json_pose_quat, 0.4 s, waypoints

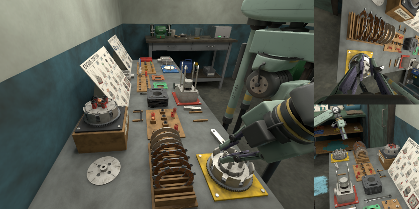R 621 50 168, -12 -47 -88, -40 -79 47, 15. Base. Camera 903 116 431, -58 -64 -51, -75 67 1
{"arm": {"position": [0.621, 0.050, 0.168], "rotation": [0.248, 0.945, -0.213, -0.006], "gripper": 0.015}, "base": [0.000, 0.000, 0.000]}

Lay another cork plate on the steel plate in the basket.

{"arm": {"position": [0.676, 0.001, 0.183], "rotation": [0.031, 0.954, -0.298, 0.003]}}
